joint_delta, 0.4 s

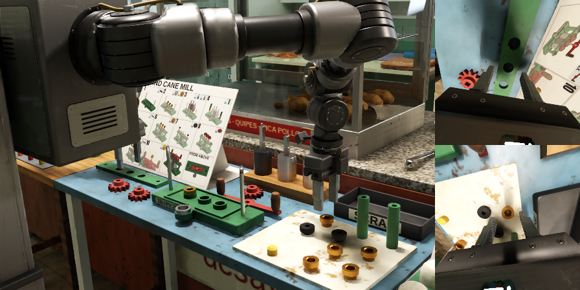R joints 94 40 -123 96 -60 0 57, 518 -334 71, 0 0 -100, 100 -3 0, 50. L joints 88 44 -118 104 -62 -8 58, 473 330 48, 0 0 -100, 100 0 0, 57. Torso joints 802. Base. Camera -442 -908 557, 69 65 -30, 67 -74 -5

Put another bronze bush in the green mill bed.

R495501499496505495496500 B500500500
